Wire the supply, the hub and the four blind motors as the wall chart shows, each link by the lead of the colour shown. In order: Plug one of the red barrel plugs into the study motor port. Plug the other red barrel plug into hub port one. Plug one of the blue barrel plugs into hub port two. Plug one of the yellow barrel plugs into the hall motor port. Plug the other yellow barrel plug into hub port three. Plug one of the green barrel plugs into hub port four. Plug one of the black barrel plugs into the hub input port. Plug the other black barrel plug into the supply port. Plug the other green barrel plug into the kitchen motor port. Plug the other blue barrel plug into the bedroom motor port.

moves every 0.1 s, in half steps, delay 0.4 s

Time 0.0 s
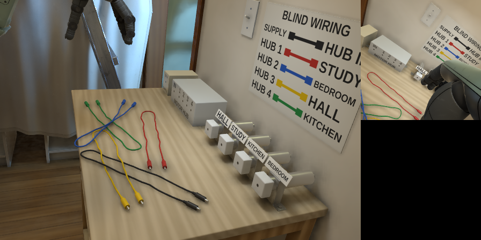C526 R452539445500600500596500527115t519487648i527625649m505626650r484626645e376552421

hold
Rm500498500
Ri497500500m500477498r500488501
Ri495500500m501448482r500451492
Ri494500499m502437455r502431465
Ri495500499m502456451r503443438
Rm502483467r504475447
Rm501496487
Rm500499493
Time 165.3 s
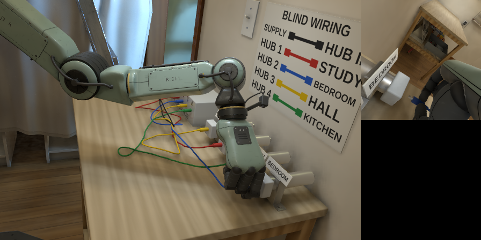C526 R543607390498600504526505404000t523544628i525567630m508554576r486551568e448561429

R515498503500492497500
R514498505500496497500
R513500508
R513498510
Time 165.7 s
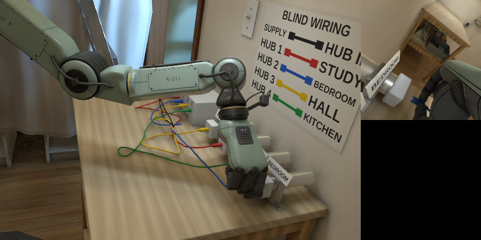C526 R545606390499600505530505405000t523544628i525567630m508554576r486551568e448561428

R517496512
R521498514
R522500516
R520500513
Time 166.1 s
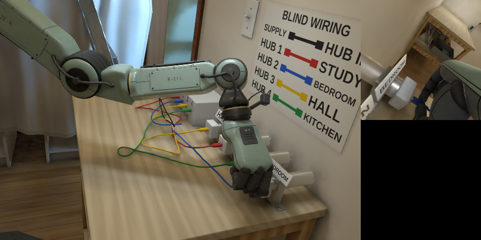C526 R547606391501600506533505406000t523544628i525567630m508554576r486551568e449559428

R513500508
R505500504
R500498503
R500498503
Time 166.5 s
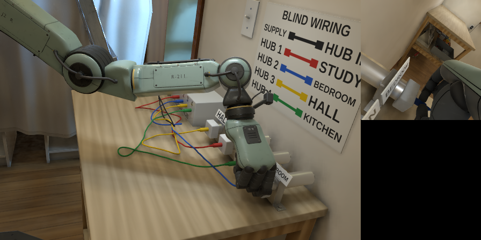C526 R550606392501600506532505405000t520544628i525567630m508554576r486551568e451556429

hold
R501500502
hold
Rt504512495i504484488
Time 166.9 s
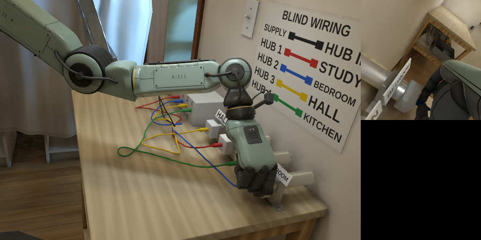C526 R550606392501600506532505406000t520544628i525567630m508554576r486551568e450557429

Rt501504499i501494497
R501500502t499500500i501500500
Rt500499500i500501500
hold
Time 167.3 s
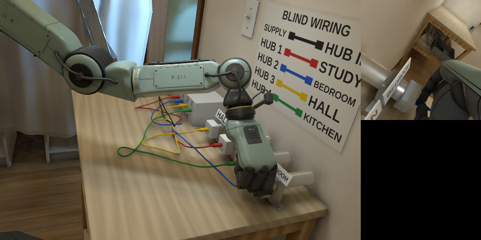C526 R550606392501600506533505406000t521544628i525567630m508554576r486551568e450557429

Rt500499499i499501499
Rt500497499i499503499
Rt501493502i499508500m500499504r500499503
Rt501494500m500498508r500498507
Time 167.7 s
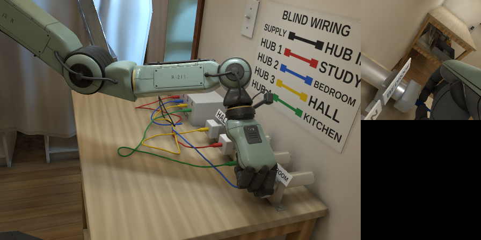C526 R550606392501600506533505406000t520542629i525568631m508554576r486551568e450557429

Rt501497500m500498509r500497508
Rm500500507r500499506
Rt501501500m500500505r500499505
Rm499500504r500500503
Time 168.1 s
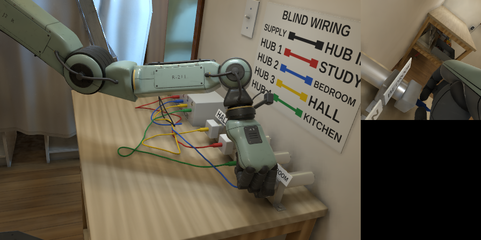C526 R550606392501600506533505406008t521537629i524574630m508553578r486551570e451557429

Rr500500502
R497496500
R496486498
R492478496500500497500
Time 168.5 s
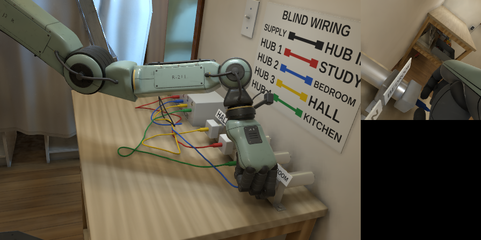C526 R550606392501600506533505406010t522536628i523577630m508552588r486548578e450557429

R477474490502500493500
R459474486504500492500
R455476484504502489500
R461480485503502490500
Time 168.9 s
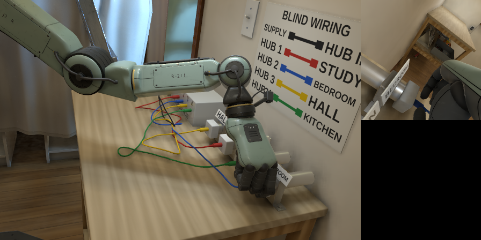C526 R549604392502600506533505406009t522536628i523577630m507552589r486549579e450557429

R473490491502500496500
hold
R499500498
hold
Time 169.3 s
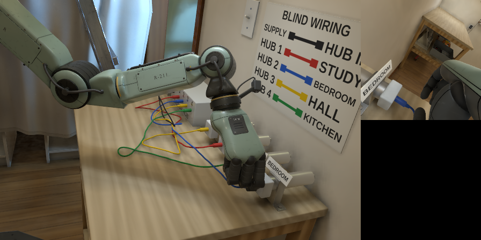C526 R542599389509599508532505406009t522536628i523577630m507552589r486549579e443566427

hold
R500494500
R500484500e500488500
R500470500e500472500
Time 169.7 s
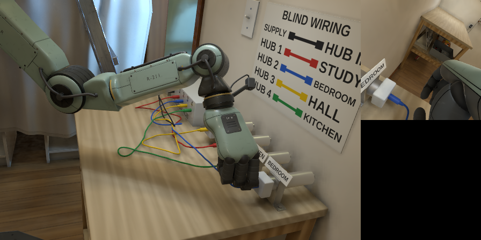C526 R539598388510599509533505406009t522536628i523577630m507552589r486549579e440569426

R498458501e500462500
R498448501e502458499
R500454500e502458499
R500462500e500460500
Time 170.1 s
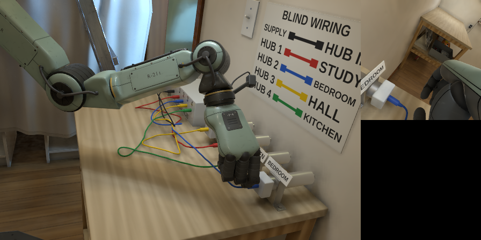C526 R540595388510599509533505406009t522536628i523577630m507552589r486549579e441568426

R500464500e497462500
R500462500e499462498
R498462501e499462498
R498462501e497462500
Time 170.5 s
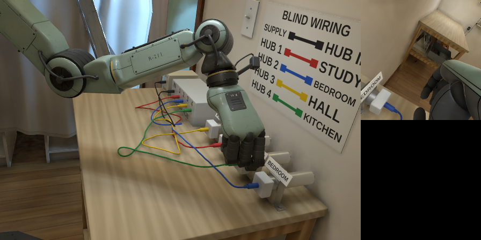C526 R539585388510599509533505406009t522536628i523577630m507552589r486549579e441559426

R500460500e499460498
R500460500e500460500
R500464500e497462500
R500476500e496468501
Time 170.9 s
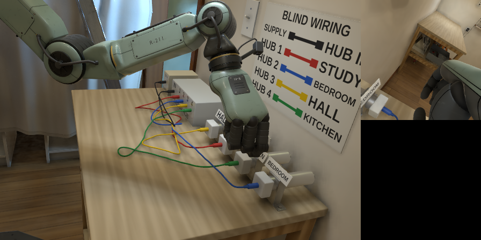C526 R539576388510599509533505406009t522536628i523577630m507552589r486549579e441551426

Re496484501
hold
hold
hold
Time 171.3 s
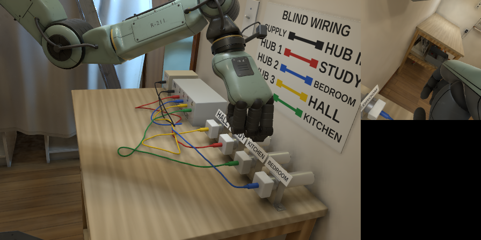C526 R539568388510599509533505406009t522536628i523577630m507552589r486549579e441542426

R500496500
R497498502502498499500t500497500i500502500
R488500514500490497500t500494501i499505500
R476502528499480498500t500491500i499508500
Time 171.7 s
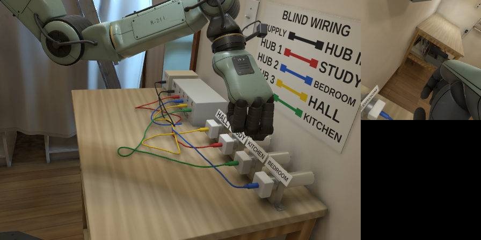C526 R539568388510599509533505406009t522536628i523577630m507552589r486549579e440540426

R462504549500468497500t500490500i499510500
R450504566502456496500t500491502i499509502
R437506578502446496500t499495502
R429508589502438496500i499502501
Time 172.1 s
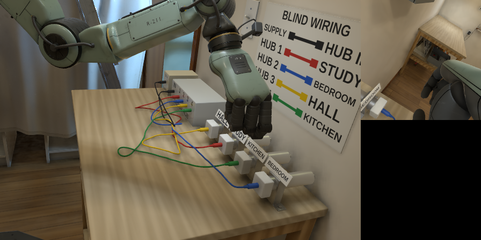C526 R538568390511599509538505408015t522532629i523581631m507552589r486549579e439542427

R427510593503434498500
R427510596506434498500
R427510596506434498500
R427510596506434498500
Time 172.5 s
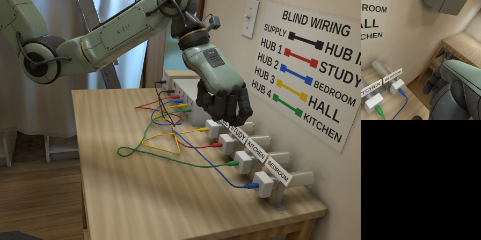C526 R526569405510599513568503427030t522522630i522591632m507552589r486549579e425554430

R427508596507434500500
R427508596507434500500
R430508593507436500500
R432508589508438501500
